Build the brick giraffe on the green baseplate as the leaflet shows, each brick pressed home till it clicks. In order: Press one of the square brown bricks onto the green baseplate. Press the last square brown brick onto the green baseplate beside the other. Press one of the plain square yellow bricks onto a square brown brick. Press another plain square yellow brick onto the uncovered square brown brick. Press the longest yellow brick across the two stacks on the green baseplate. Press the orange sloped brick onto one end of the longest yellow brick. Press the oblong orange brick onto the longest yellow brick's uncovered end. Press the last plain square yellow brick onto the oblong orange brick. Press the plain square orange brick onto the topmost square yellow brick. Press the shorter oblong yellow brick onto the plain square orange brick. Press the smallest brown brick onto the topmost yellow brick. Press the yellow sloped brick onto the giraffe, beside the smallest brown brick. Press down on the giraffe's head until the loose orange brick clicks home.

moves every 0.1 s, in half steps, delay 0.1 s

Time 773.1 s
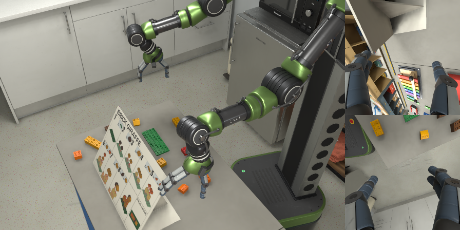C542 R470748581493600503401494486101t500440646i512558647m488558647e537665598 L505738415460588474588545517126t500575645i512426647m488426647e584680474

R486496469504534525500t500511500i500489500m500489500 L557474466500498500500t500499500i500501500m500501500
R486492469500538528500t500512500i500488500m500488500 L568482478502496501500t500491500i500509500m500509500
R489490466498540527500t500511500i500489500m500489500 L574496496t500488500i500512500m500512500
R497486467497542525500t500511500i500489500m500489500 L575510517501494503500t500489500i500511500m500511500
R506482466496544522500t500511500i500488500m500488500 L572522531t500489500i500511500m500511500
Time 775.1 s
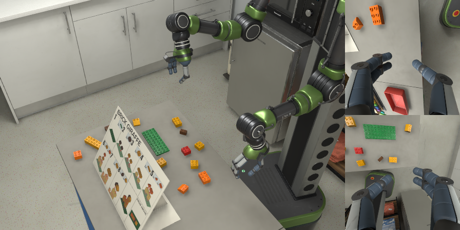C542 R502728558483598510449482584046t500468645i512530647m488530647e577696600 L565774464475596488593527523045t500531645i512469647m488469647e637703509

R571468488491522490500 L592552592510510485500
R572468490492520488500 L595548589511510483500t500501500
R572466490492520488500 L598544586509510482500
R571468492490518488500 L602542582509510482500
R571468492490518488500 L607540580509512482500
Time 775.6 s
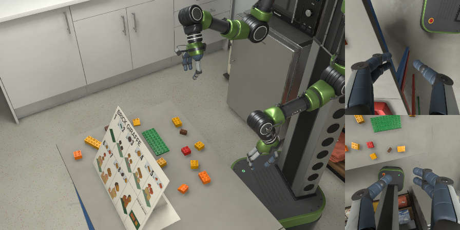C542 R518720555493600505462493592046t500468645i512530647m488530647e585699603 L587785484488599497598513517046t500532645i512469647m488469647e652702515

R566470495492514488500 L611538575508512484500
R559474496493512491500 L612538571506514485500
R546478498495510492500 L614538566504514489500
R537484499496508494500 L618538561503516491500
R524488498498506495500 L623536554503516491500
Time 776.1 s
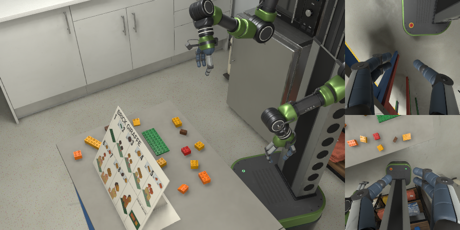C542 R528716554499600501470499595046t500468645i512530647m488530647e591701605 L609793498496600501600504508046t500532645i512469647m488469647e668698517

L627534549503516491500
L630532542503514491500
L632530534503512492500
L633530526500512494500
L635530520500510494500
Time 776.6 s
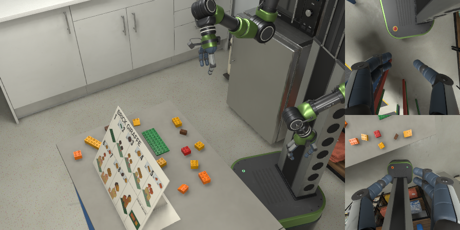C542 R530715554500600500471500596046t500468645i512530647m488530647e592701605 L637800506503600502600497498046t500532645i512469647m488469647e684691514

L636534514501508496500
L635536510501506496500e551464493
L633542509
L631546508500500500500
L630552506499496502500
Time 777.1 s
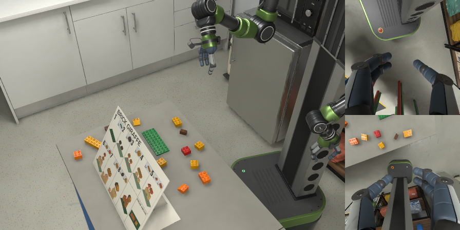C542 R530715554500600500471500596046t500468645i512530647m488530647e592701605 L668810509505600503600495493046t500532645i512469647m488469647e695683511

L629556509499492504500
L626558512499490504500
L626558517497488503500
L625554521497486501500
L625548525497486501500
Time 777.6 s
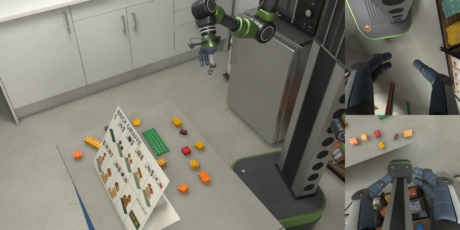C542 R530715554500600500471500596046t500468645i512530647m488530647e592701605 L695822512503600501600497502046t500532645i512469647m488469647e696683512

L619538525499486502500
L608528525499486502500
L588518522498490499500
L570510518498492499500
L545506512
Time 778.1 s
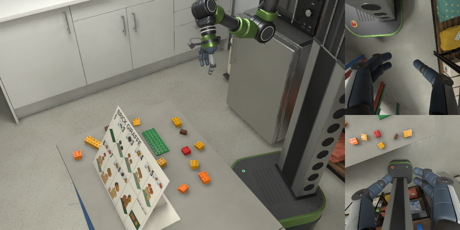C542 R530715554500600500471500596046t500468645i512530647m488530647e592701605 L714827516502600500600498509046t500532645i512469647m488469647e692685514

L523502506
hold
hold
hold
B502500500
B509501501
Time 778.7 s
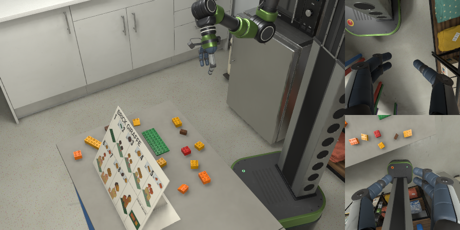C542 R530715554500600500471500596046t500468645i512530647m488530647e591701605 L717827517502600500599498510046t500532645i512469647m488469647e691686514

B518502503
B527504504
B535505505
B543506506
B550507507
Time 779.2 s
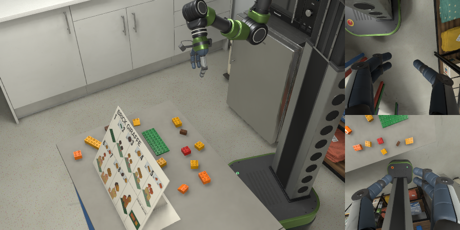C542 R514715545500600500469500595046t500468645i512530647m488530647e577701599 L701827512502600500599498512046t500532645i512469647m488469647e678686509

B556507508
B560508508
B563508509
B565509509
B567509510
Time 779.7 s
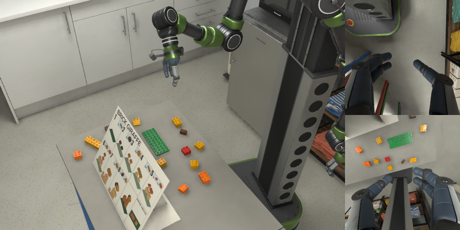C542 R487715531500600500467500594046t500468645i512530647m488530647e546701585 L675827503502600500599498515046t500532645i512469647m488469647e649686499

R500500500 B567509509
B566509509
B563509509
B559508509
B553507508
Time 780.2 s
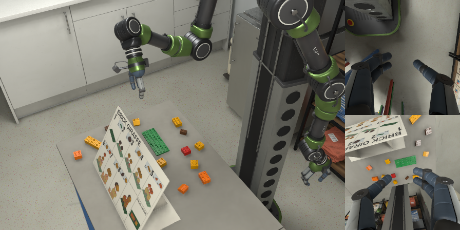C542 R456715513500600500463500593046t500468645i512530647m488530647e514701569 L645827491502600500598498518046t500532645i512469647m488469647e620686486

B547506507
B541505505
B534504504
B525504503
B516503503
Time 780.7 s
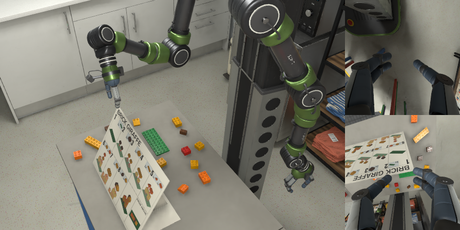C542 R437715501500600500462500592046t500468645i512530647m488530647e495701559 L627827483502600501598498520046t500532645i512469647m488469647e603686478

hold
hold
hold
hold
hold
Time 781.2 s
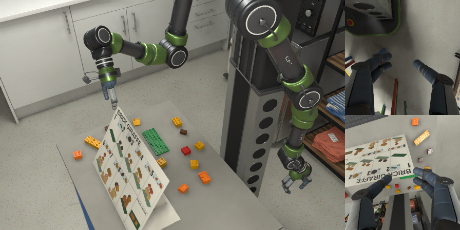C542 R438715501500600500461500592046t500468645i512530647m488530647e493701558 L627827483502600500598498520046t500532645i512469647m488469647e601686478

hold
hold
hold
hold
hold
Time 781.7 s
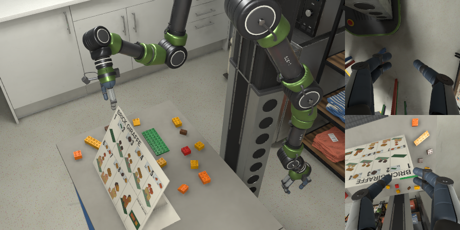C542 R437715501500600500461500592046t500468645i512530647m488530647e493701558 L627827483502600500598498520046t500532645i512469647m488469647e601686478

R486498493500498500500
R467502486500496500500
R444518492500494500500
R432540507500494500500
R430566530500492500500
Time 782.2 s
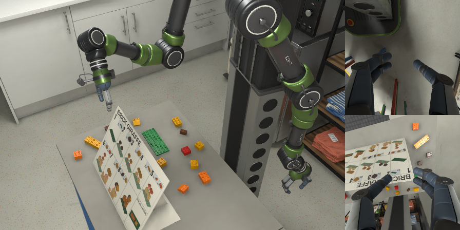C542 R430717499500600501459500591046t500468645i512530647m488530647e488699556 L627827483502600500598498520046t500532645i512469647m488469647e601686478

R433584550500492500500
R441594565499492502500
R449598573499492502500
R456600576499492502500
R461602579
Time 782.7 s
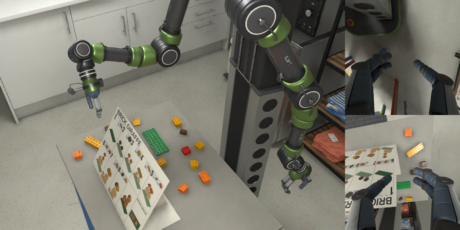C542 R417737512500600500453500588046t500468645i512530647m488530647e486699560 L627827483502600500598498520046t500532645i512469647m488469647e601686478

R467604582500494500500
R473604582500494500500
R481604584500492500500
R488602583501492503500
R499602584501492503500
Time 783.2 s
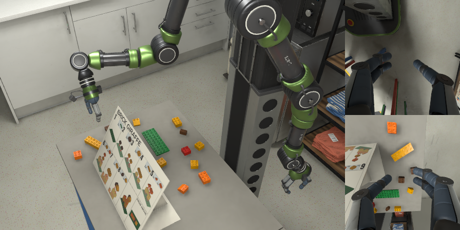C542 R411759529500600500449500586046t500468645i512530647m488530647e486700564 L627827483502600500598498520046t500532645i512469647m488469647e601686478

R510598580
R523586571500494500500
R534570559500494500500
R536550540500494500500
R532536525502496501500
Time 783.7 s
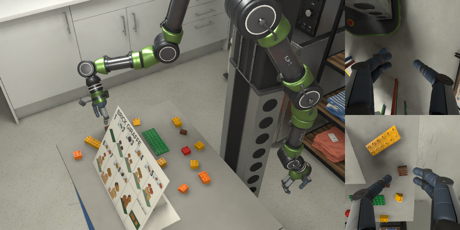C542 R416777544500600499445501584046t500468645i512530647m488530647e489701568 L627827483502600500598498520046t500532645i512469647m488469647e601686478

R520520510
hold
hold
hold
hold
hold
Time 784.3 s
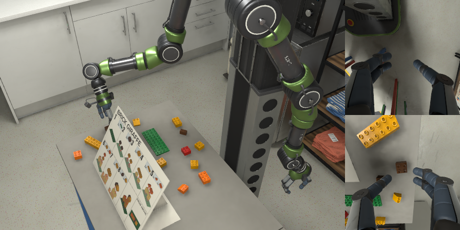C542 R418780545500600500444500583046t500468645i512530647m488530647e491701568 L627827483502600500598498520046t500532645i512469647m488469647e601686478

hold
R500510500t500501500i500498500m500498500
R501522498500498500500t500506499i500495499m500495499
R501536498t500502500i500498500m500498500
R499544497t500508499i500494499m500494499
R499546497500498500500t500499500i500501500m500501500
